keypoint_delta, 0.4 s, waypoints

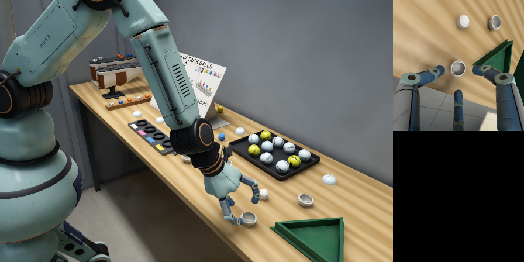R 117 523 594, 50 86 9, 59 -25 -77, 61, tips 0 -38 147, 33 19 147, -33 19 147. Base. Camera 585, 0 46 89, 100 0 0

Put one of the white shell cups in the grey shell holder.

R533524507498501504503498497t500500500i500500500m500500500 B500500500
